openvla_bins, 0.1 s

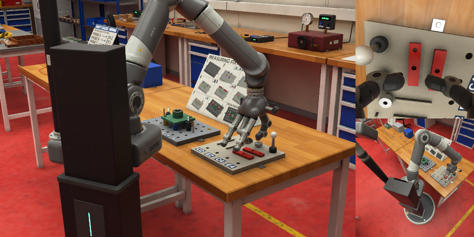R 280 81 1636, 3 95 31, -77 22 -59, 28, tips 0 -27 158, 30 124 158, 0 25 160, -30 125 157. Base. Camera 674, -3 -95 -32

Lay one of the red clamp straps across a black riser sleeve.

128 131 129 128 128 128 48 128 128 128 128 128 128 128 128 128 128 128 128 128 128 128
